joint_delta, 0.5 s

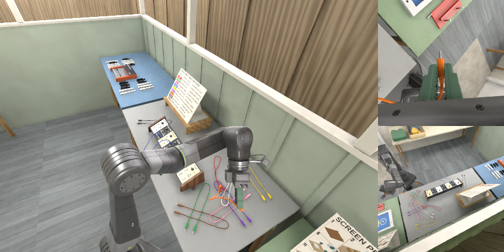R joints 31 21 72 -34 105 -147, 311 -356 409, -54 -29 -79, -74 -27 61, 9. Torso joints 461. Base. Camera -45 -315 1012, 70 30 -65, 41 -91 2

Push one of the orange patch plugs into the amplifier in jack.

R398470529624565492491
